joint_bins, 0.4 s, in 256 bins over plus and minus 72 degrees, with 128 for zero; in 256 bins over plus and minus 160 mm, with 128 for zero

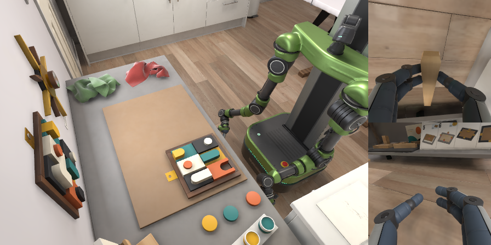R joints 62 2 49 53 -108 -39, 378 -324 91, 86 40 -31, 42 -91 0, 22, tips 0 -20 145, 12 19 146, -12 19 146. L joints -5 -12 96 132 84 104, 408 293 125, 15 13 -98, -1 99 13, 20, tips 0 19 144, 12 -19 146, -12 -18 146. Torso joints 38. Base. Camera 1030 560 1542, -26 -60 -76, -91 42 -1

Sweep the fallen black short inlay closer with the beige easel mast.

128 128 128 128 128 128 44 128 128 128 128 128 128 128 128 128 128 128 128 128 129 129 11 128 128 128 128 128 128 128 128 128 128 128 128 128
